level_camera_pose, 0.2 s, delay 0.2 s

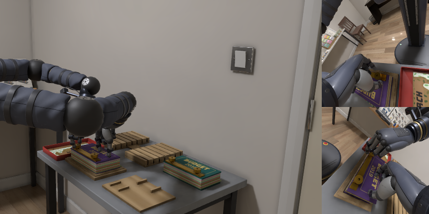R -185 412 1129, 0 100 1, -64 -1 77, 29, tips 14 15 124, 15 76 126, 7 43 74, -10 40 66, -21 39 59. L -291 398 1171, 1 100 1, 17 -1 99, 22, tips 16 -21 125, 15 -72 125, 6 -44 74, -10 -41 64, -21 -39 58. Base. Camera 482, 1 21 98, 100 -4 0
R454603532500600501436499577029t500500500i500500500m500500500r500500500l500500500 L427600543501600501517499599022t500500500i500500500m500500500r500500500l500500500 B500500500

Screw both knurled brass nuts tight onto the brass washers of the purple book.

R454605532500600500436500577026t500503500i500499500 L427596543527595513495488599021r500501502
